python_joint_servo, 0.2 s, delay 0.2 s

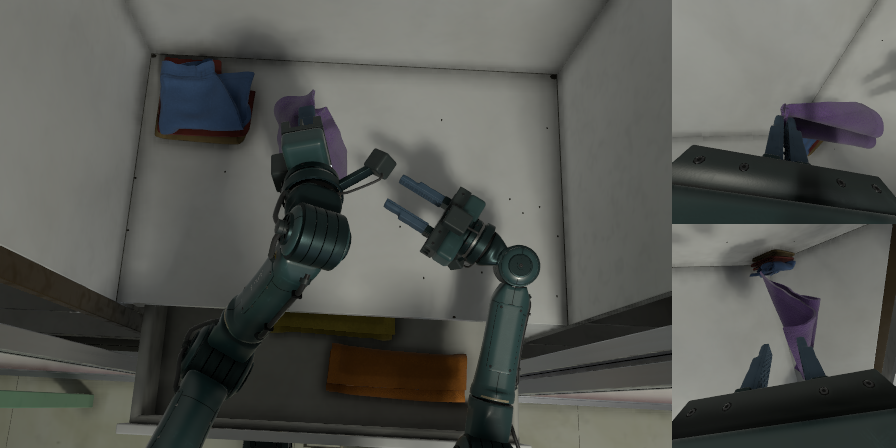R joints 17 -3 9 85 82 -69 102, 559 -80 957, 50 87 3, -87 50 1, 36. L joints 48 -9 -29 104 -19 -98 -54, 589 58 1152, 87 10 -48, -46 -20 -87, 4. Torso joints 426. Base. Camera 237 15 1916, 27 0 -96, 5 -100 1
right.servo_j([0.299, -0.056, 0.162, 1.482, 1.429, -1.208, 1.779])
right.gripper.move(0.036)
left.servo_j([0.838, -0.162, -0.499, 1.807, -0.340, -1.719, -0.944])
left.gripper.move(0.004)
torso.move(0.426)
base.move(0.000, 0.000, 0.000)

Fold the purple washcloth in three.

left.servo_j([0.838, -0.160, -0.498, 1.809, -0.335, -1.718, -0.947])
left.gripper.move(0.002)
